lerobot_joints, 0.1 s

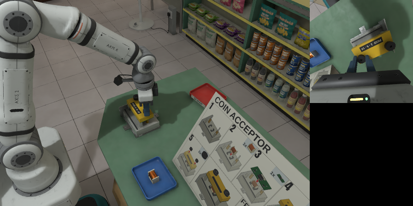R joints 0 13 120 0 47 -157, 486 -2 104, 0 0 -100, 40 92 0, 24. Torso joints 422. Base. Camera 195 -640 807, 33 64 -69, 87 -49 -4
{"j1.pos": 0.2, "j2.pos": 13.5, "j3.pos": 119.7, "j4.pos": -0.1, "j5.pos": 46.9, "j6.pos": -156.7, "grip.pos": 22, "t1.pos": 422.3, "forward.pos": 0.0, "left.pos": 0.0, "turn_left.pos": 0.0}

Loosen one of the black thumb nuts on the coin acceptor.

{"j1.pos": 0.1, "j2.pos": 13.4, "j3.pos": 119.6, "j4.pos": -0.1, "j5.pos": 47.0, "j6.pos": -149.6, "grip.pos": 36, "t1.pos": 422.4, "forward.pos": 0.1, "left.pos": 0.0, "turn_left.pos": 0.0}
